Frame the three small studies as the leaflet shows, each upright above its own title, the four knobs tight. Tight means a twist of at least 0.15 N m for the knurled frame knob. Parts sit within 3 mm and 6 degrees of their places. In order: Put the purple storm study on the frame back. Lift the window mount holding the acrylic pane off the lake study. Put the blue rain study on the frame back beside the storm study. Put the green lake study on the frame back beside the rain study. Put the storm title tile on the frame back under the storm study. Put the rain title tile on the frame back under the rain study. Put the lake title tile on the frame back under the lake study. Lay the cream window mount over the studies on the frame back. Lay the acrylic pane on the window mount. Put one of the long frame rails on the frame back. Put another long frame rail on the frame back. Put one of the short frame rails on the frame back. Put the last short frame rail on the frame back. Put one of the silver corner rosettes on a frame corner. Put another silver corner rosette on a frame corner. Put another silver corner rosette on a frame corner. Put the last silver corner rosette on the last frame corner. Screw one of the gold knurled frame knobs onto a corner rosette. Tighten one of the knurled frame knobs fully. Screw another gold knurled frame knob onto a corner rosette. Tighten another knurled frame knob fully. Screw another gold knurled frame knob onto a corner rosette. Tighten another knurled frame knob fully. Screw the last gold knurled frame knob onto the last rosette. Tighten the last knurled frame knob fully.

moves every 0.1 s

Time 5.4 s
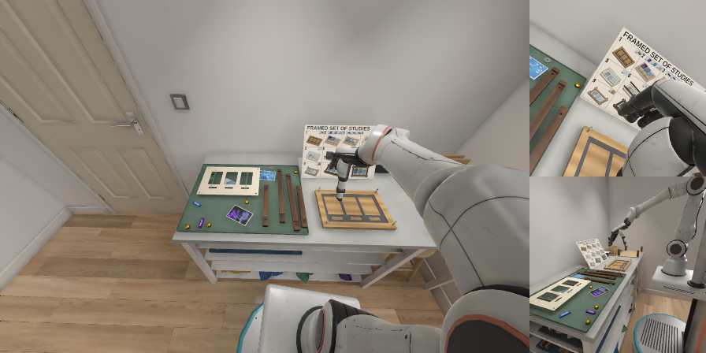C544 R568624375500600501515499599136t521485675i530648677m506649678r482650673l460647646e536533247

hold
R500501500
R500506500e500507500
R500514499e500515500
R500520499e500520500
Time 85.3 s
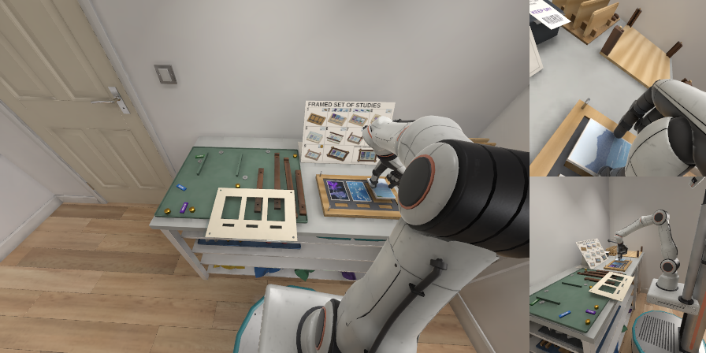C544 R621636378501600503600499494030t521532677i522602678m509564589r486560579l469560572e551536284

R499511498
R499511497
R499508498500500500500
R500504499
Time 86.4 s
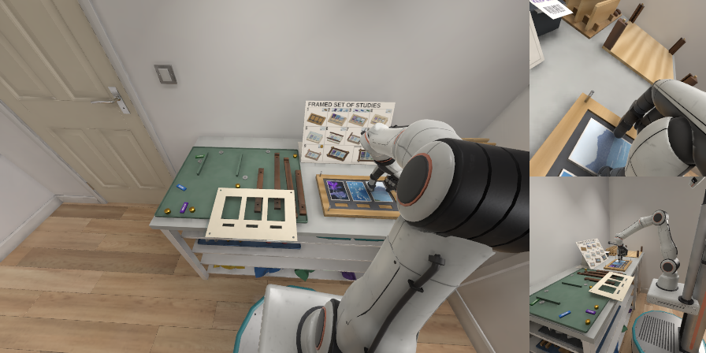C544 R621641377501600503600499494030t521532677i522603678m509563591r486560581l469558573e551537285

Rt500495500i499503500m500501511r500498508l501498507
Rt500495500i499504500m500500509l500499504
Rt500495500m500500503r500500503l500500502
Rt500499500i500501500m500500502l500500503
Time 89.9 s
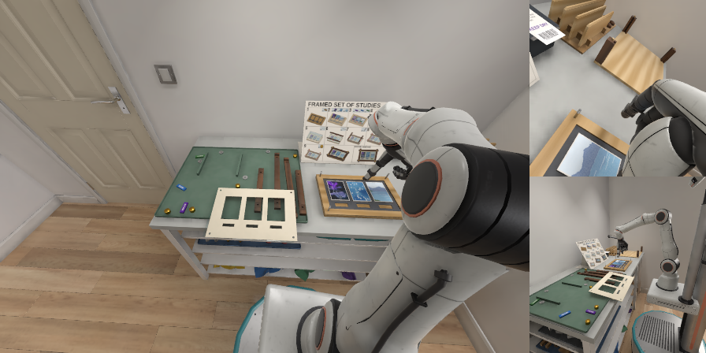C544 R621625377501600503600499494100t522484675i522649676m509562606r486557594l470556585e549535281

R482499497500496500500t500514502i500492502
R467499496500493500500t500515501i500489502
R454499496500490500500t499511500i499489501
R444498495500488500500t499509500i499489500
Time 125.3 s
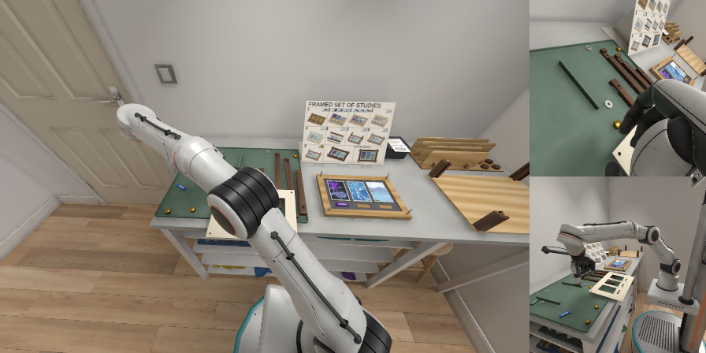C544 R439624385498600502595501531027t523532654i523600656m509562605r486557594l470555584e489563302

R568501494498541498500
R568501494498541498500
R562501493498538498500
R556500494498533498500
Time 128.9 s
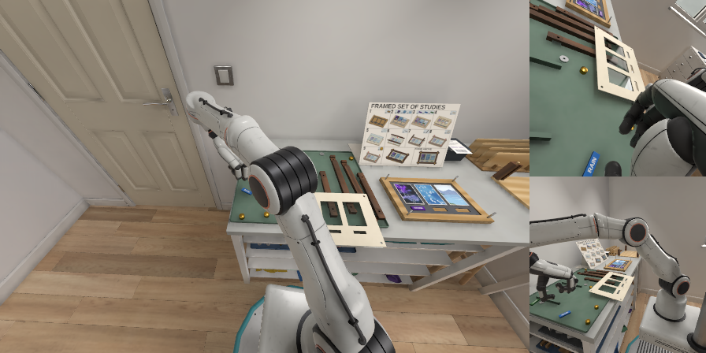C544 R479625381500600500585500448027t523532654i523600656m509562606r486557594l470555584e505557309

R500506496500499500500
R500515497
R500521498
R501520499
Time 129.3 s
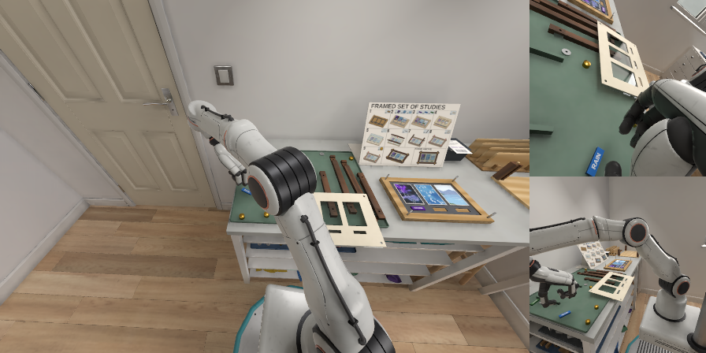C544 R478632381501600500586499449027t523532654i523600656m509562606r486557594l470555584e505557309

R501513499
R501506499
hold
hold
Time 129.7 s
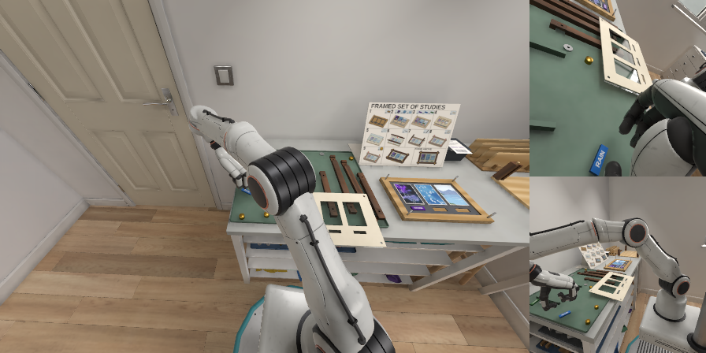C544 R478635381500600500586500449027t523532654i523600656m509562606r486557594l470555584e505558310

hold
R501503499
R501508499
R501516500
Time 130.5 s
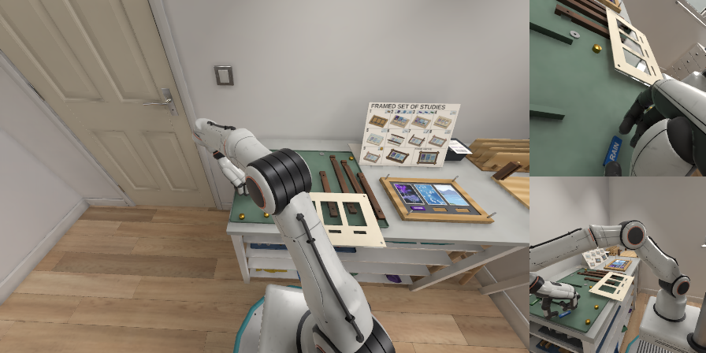C544 R478647381501600500586500449027t523532654i523600656m509562606r486557594l470555584e504560311

R501510499
R501506500
R501504499
hold
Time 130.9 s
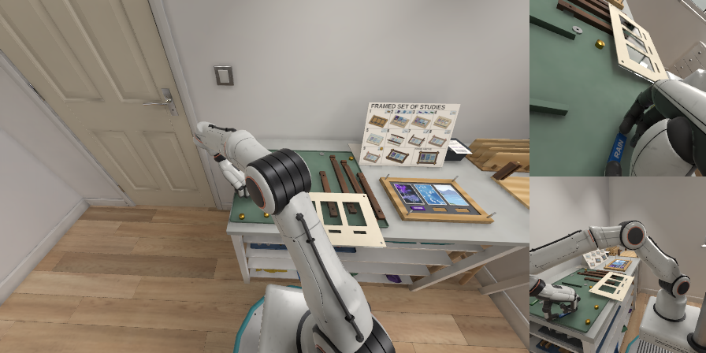C544 R478650381500600501586501449027t523533654i523600656m509562606r486557594l470555584e504560311

Rt501500501
hold
R501501499499500499500
hold
hold
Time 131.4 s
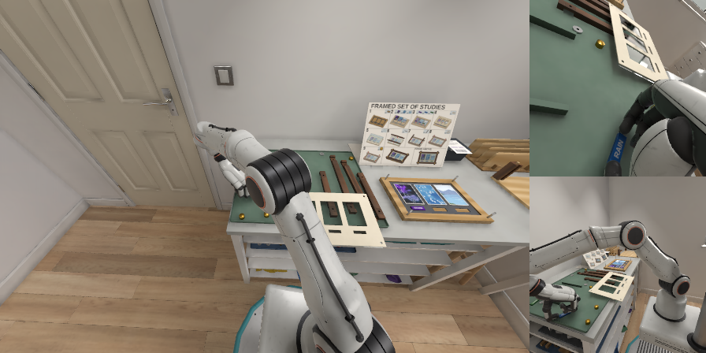C544 R478650381499600501586501449026t523533654i523600656m509562606r486557594l470555584e504560311

R501499499t501499501
R501497499t501504501i500497500
R501497499t501507500i501495500
Ri501495500
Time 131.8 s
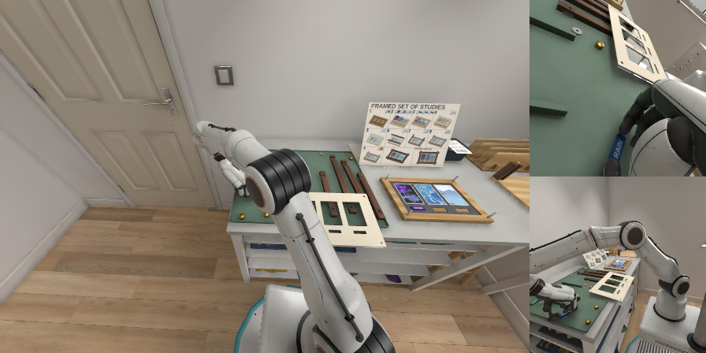C544 R478649381500600500586500449024t524535656i523599657m509562606r486557594l470555584e504560311

Rt499501499i500498499
Rt500503498i501496498m500500498r500500498l501500499
Rt500506497i501494497m500499495r500500496l501501496
R501498499i501494498r500500496
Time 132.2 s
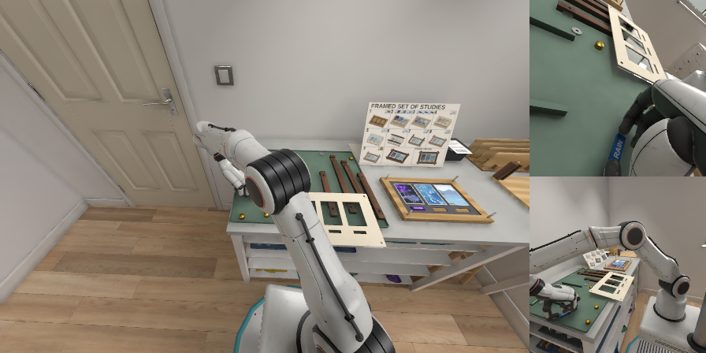C544 R478649381500600500586500449024t524535655i524599657m509561602r486557591l470556581e503560311

R501496499i501493498m500500495r500500496l501501496
R501491499m500500495r500500496l501501497
R500482499r499500496l501501497
R500473499m500500496r499501496l500501497
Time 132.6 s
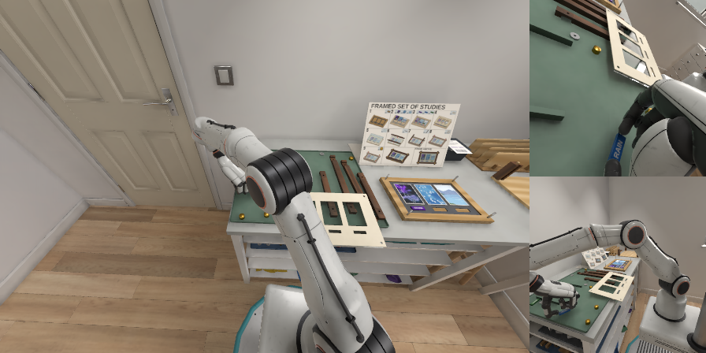C544 R478644381500600500586500449024t524535655i524599657m509561596r486557587l470557577e504559311

R500473499t501507498m500500496r500501496l500500497
R501479499m500500496r500501496l500501497
R501489499m500501496r500501496l500501497
hold
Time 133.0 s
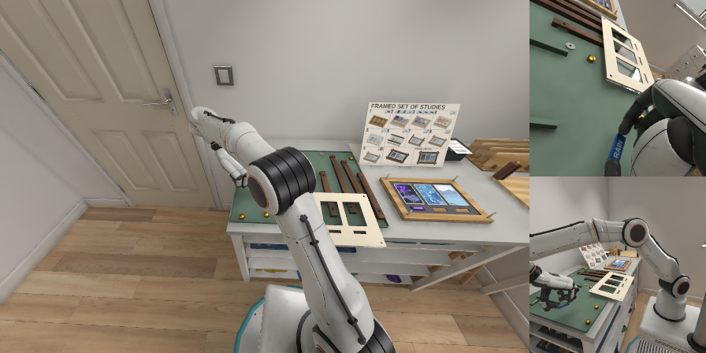C544 R478636381500600500586500449024t524535655i524599657m509562591r486558581l469558573e505558310

R501499499t500507498m500502498r499502498l500501498
hold
R501498499
R501494499m500501499r500502499
R501488499
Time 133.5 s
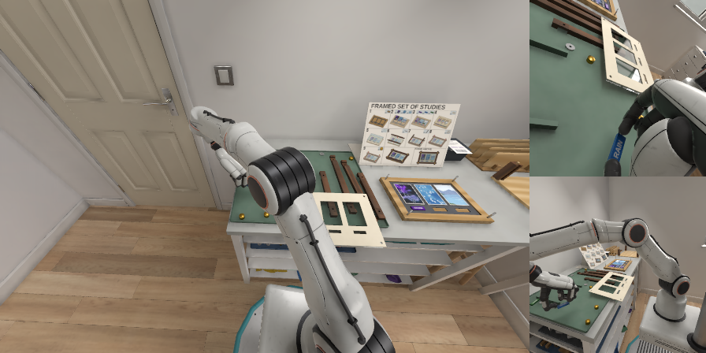C544 R478636381500600500586500449025t524535655i524599657m509564589r486560580l469559572e505558310

R505480498
R512476498500499500500
R525478496500498500500
R538484494500498500500
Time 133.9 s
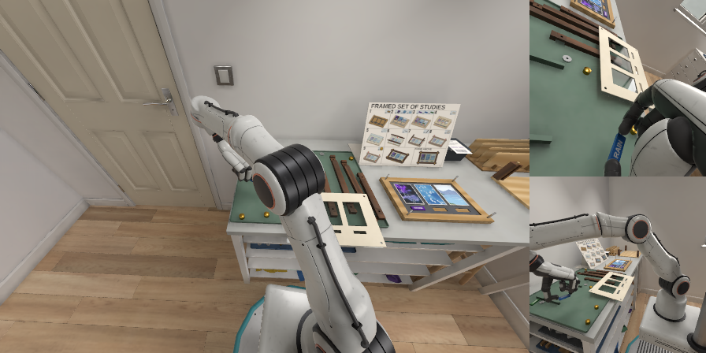C544 R484627380500600500587500451025t524535655i524599657m509564589r486561579l469559572e509553306

R550490493500497500500
R558495492499496499500
R562498492499496499500
R563499492499496499500
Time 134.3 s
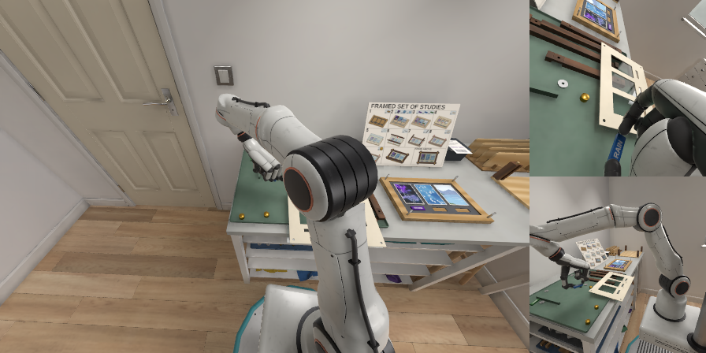C544 R507625377499600500590501456025t524535655i524599657m509564589r486561579l469559572e521543297

R563499491500495499500
R563499491500495499500
R562498491500496499500
R563499491500496498500
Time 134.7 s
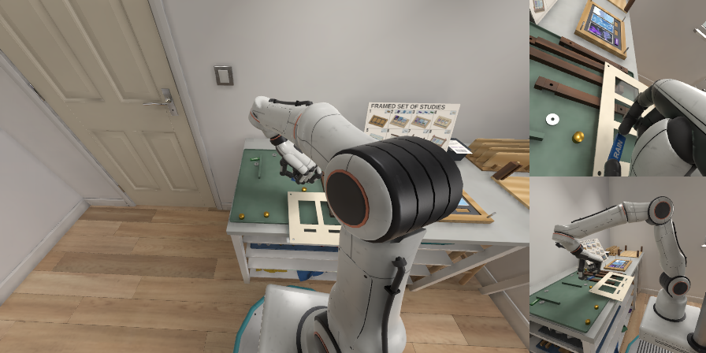C544 R533625374498600500593501462025t524535655i524599657m509564589r486561580l469559572e532537286

R563499491500496498500
R563499492499496498500
R562499492499496498500
R562499492500496498500
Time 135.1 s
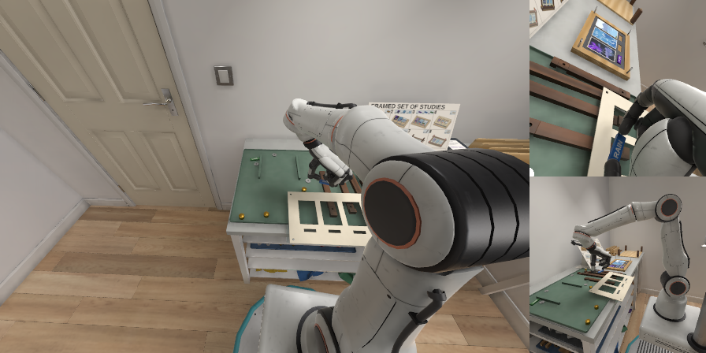C544 R560625371499600499595501468025t524535655i524599657m509564589r486561579l469559572e538534278

R563499492501496499500
R563499491500496499500
R563499491500496498500
R562499492500495498500
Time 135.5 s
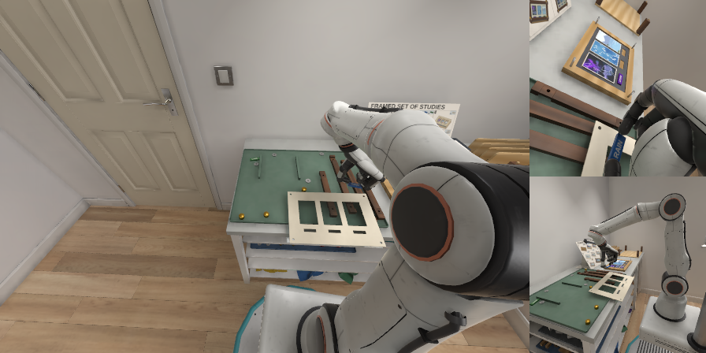C544 R587625367498600499597501475025t524535655i524599657m509564589r486561579l469559572e542533273

R562499492500495498500
R563500492501496498500
R562500492501496498500
R562499492500496498500
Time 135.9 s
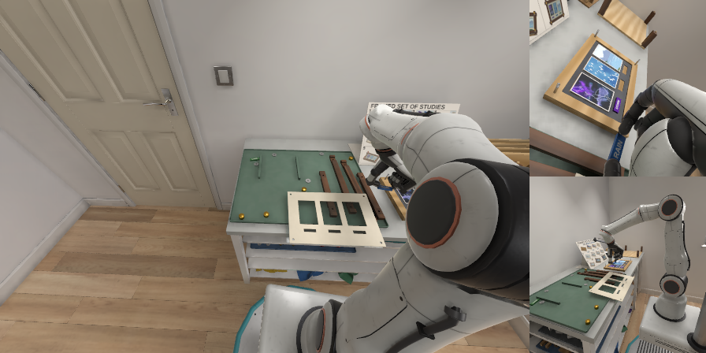C544 R614625364498600499598502482025t524535655i524599657m509564589r486561579l469559572e546533273

R563499492500496497500
R563500492501496498500
R562499492501496498500
R562499492501496498500
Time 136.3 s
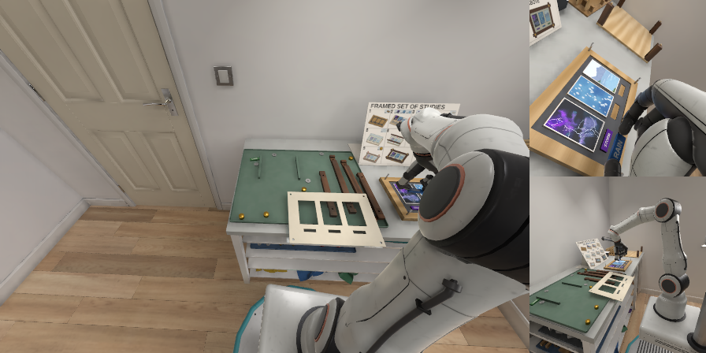C544 R637625361498600499599501487025t524535655i524599657m509564589r486561579l469559572e553535277

R562500492501496498500
R560501492501496498500
R550506493501496498500
R539511495501497497500
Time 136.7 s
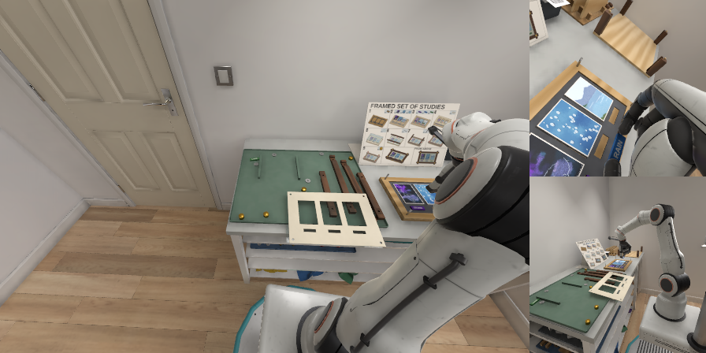C544 R665626357499600499600501495025t524535655i524599657m509564589r486561579l469559572e563538282

R524518497
R512524498
R504526499500500499500
R501523500
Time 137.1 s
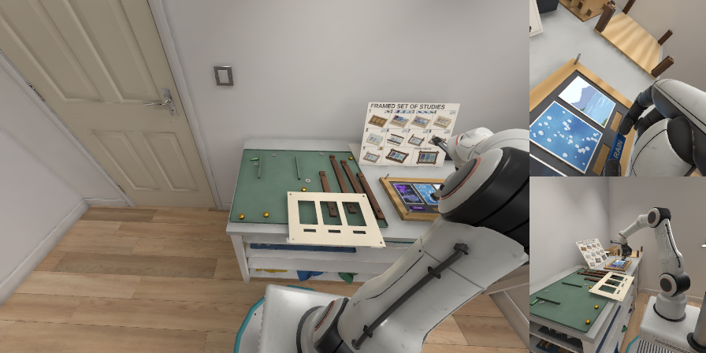C544 R672636356500600499600500496025t524535655i524599657m509564589r486561579l469559572e568541285

R499517500
R498511499
hold
hold
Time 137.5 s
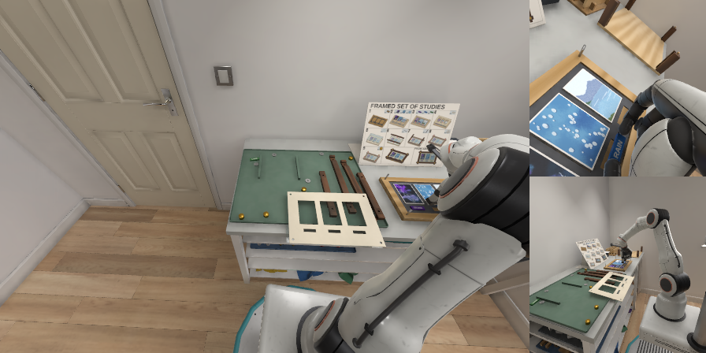C544 R672641356500600499600500496025t524535655i524599657m509564589r486561579l469559572e569542286

R500499500
hold
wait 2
R498499499
hold
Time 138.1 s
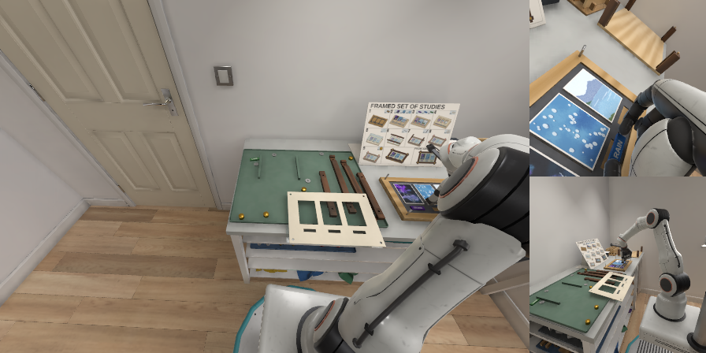C544 R672641356500600499600500496025t524535655i524599657m509564589r486561579l469559572e569542286

hold
hold
R499503499501500499500
R500508498502500499500
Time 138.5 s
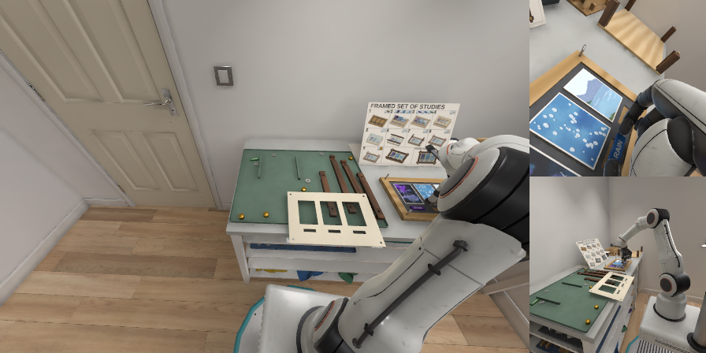C544 R672642356501600500600499496025t524535655i524599657m509564589r486561579l469559572e569542286

R500511498502500500500
R500510498502500500500
R499508498
R499505499
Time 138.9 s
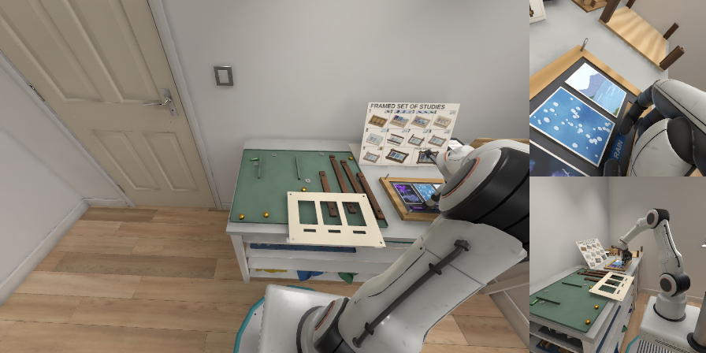C544 R672646356501600502600499496025t524535655i524599657m509564589r486561579l469559572e569542286

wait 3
Rt500503499i500496498
Rt501500500i500499500
Rt500499500i500501500
Rt500498500i500502500
hold
Rm500499505r500498503l501498503
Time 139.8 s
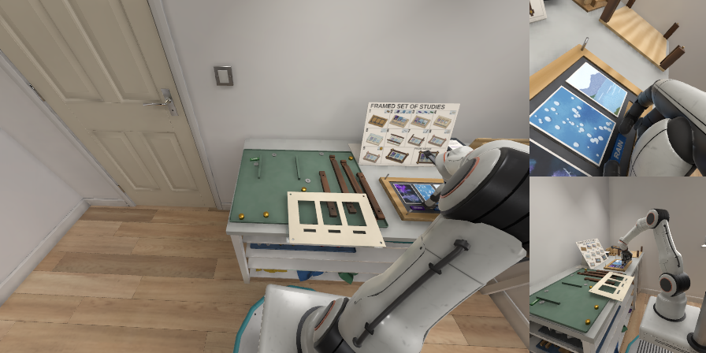C544 R672647356501600502600499496027t524533655i524600657m509564589r486561579l469559572e569542287

R500498499m500498510r500496505l500498504
R500496499m500497511r500497508l501497508
R499493499m500500508l500499506
R499491500m500500506
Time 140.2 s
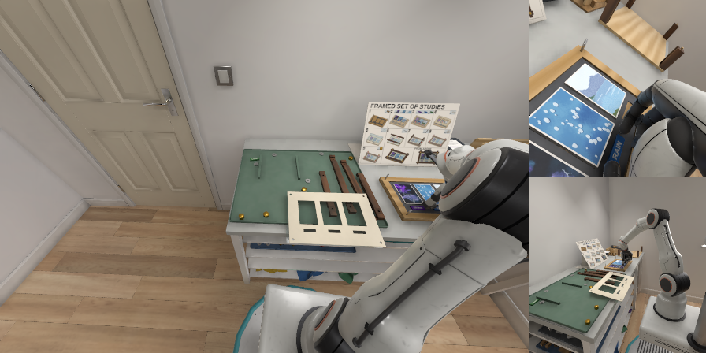C544 R672646356501600502600499496027t524532655i524601657m509561601r486557588l469556579e569542286

R499492500r500500503l501500502
Rm500500503r500500503l501500502
Rr500500503l501500502
Rr500500503l500500503
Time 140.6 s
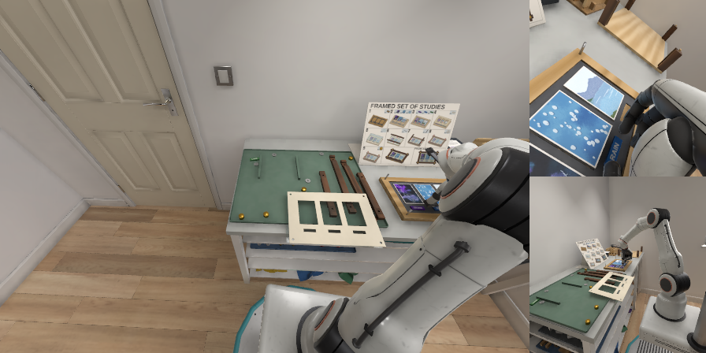C544 R672644356501600502600499496027t524532655i524601657m509562605r486557591l470556582e569541286

Rr500500503
R500496499
R500492499
R499484499t500507500i500494500
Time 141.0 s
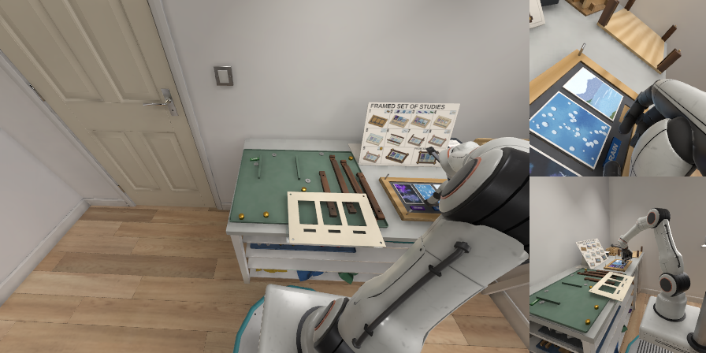C544 R672643356501600502600499496027t524532655i524601657m509562605r486557594l469556584e568541285

R499474500i501489500
R496467501i500495500
R490465504500498500500t500503500i500495500
R478471509500494500500i500498500
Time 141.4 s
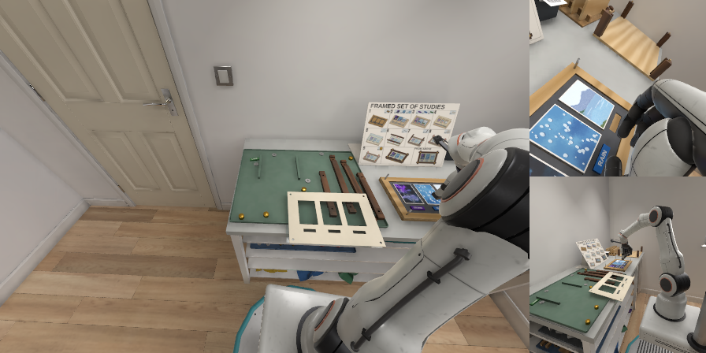C544 R670630357502600502600499497016t524539655i524593657m509562605r486557594l469556584e565539283

R465480514500490500500t500502500
R453490519500488501500t500503499
R447496523500486501500t500500499i500497499r500500499
R443499525500484501500t500501500i500499500r500499500
